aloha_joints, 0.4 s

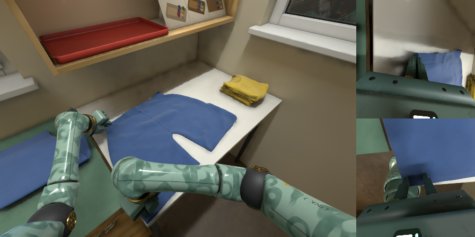R joints 56 -5 -84 93 97 -131 91, 305 89 775, -6 -7 -100, 76 -66 0, 36. L joints 35 8 11 78 42 -78 47, 652 329 787, 66 -14 -74, 43 -74 52, 4. Torso joints 285. Base. Head 0 46. Camera 168 0 1321, 70 0 -72, 0 -100 0
[0.608, 0.141, 0.198, 1.366, 0.741, -1.366, 0.813, 0.03, 0.969, -0.092, -1.461, 1.620, 1.698, -2.289, 1.586, 0.33, 0.285, 0.000, 0.000, 0.000, 0.000, 0.800]

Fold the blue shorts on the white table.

[0.608, 0.141, 0.198, 1.366, 0.740, -1.367, 0.814, 0.05, 0.970, -0.085, -1.459, 1.613, 1.698, -2.289, 1.574, 0.25, 0.285, 0.000, 0.000, 0.000, 0.000, 0.800]
